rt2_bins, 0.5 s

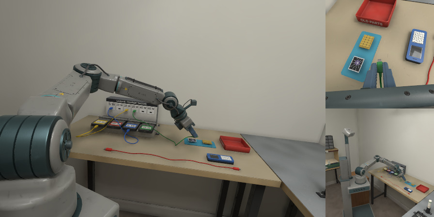R 687 -177 81, 44 -50 -75, -75 -66 -1, 11. Base. Camera -110 -335 401, 89 38 -25, 41 -91 9

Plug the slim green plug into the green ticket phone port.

0 100 189 128 128 127 201 255 128 128 128
